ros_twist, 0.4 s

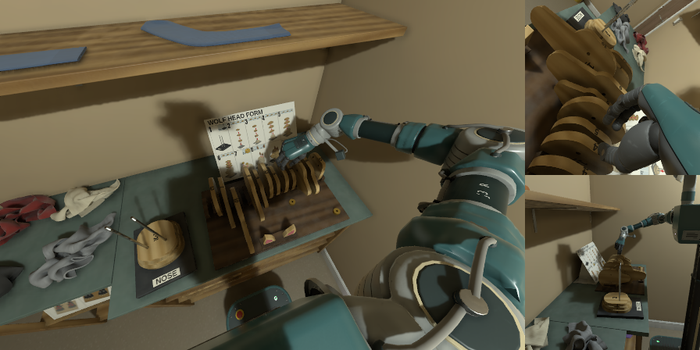R 498 -269 197, 20 13 -97, 0 99 13, 23, tips 15 28 124, 24 66 126, 6 66 125, -10 40 67, -22 39 59. Base. Head -20 53. Camera 122 -32 719, 56 -20 -80, -34 -94 0

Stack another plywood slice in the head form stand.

twist: {linear: {x: -0.002, y: 0.009, z: -0.063}, angular: {x: 0.02, y: -0.01, z: 0.00}}
gripper: {position: 0.023}
thumb: {thumb_x: 0.000, thumb_y: 0.000, thumb_z: 0.000}
index: {index_x: 0.000, index_y: 0.000, index_z: 0.000}
middle: {middle_x: 0.000, middle_y: 0.000, middle_z: 0.000}
ring: {ring_x: 0.000, ring_y: 0.000, ring_z: 0.000}
little: {little_x: 0.000, little_y: 0.000, little_z: 0.000}
cmd_vel: {linear: {x: 0.000, y: 0.001}, angular: {z: 0.000}}
head: {pan: 0.00, tilt: 0.00}
